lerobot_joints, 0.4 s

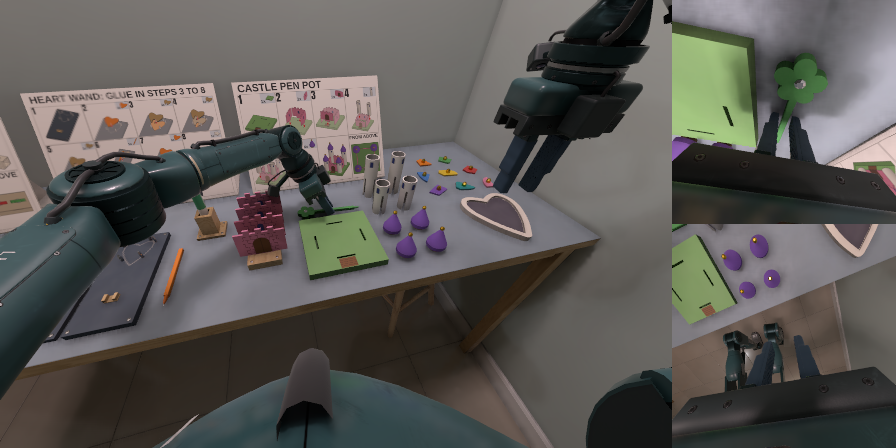R joints 136 61 -108 111 -61 104 -130, 366 -280 231, -1 0 -100, 0 -100 0, 29. L joints 89 5 -97 46 114 -65 131, 609 -32 15, 5 -44 -90, 99 11 0, 16. Torso joints 248. Base. Head -5 42. Camera 111 -7 403, 74 -7 -67, -9 -100 0
{"right_j1.pos": 136.0, "right_j2.pos": 61.1, "right_j3.pos": -107.9, "right_j4.pos": 111.0, "right_j5.pos": -60.8, "right_j6.pos": 103.9, "right_j7.pos": -130.2, "right_grip.pos": 26, "left_j1.pos": 88.6, "left_j2.pos": 5.2, "left_j3.pos": -97.3, "left_j4.pos": 45.7, "left_j5.pos": 113.7, "left_j6.pos": -65.5, "left_j7.pos": 131.2, "left_grip.pos": 15, "t1.pos": 247.7, "forward.pos": 0.0, "left.pos": 0.0, "turn_left.pos": 0.0, "pan.pos": -5.1, "tilt.pos": 42.0}

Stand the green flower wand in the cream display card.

{"right_j1.pos": 136.0, "right_j2.pos": 61.0, "right_j3.pos": -107.9, "right_j4.pos": 110.8, "right_j5.pos": -60.8, "right_j6.pos": 103.9, "right_j7.pos": -130.2, "right_grip.pos": 26, "left_j1.pos": 88.4, "left_j2.pos": 4.8, "left_j3.pos": -97.3, "left_j4.pos": 44.9, "left_j5.pos": 113.6, "left_j6.pos": -65.6, "left_j7.pos": 130.9, "left_grip.pos": 0, "t1.pos": 247.2, "forward.pos": 0.1, "left.pos": 0.1, "turn_left.pos": 0.0, "pan.pos": -5.1, "tilt.pos": 42.0}
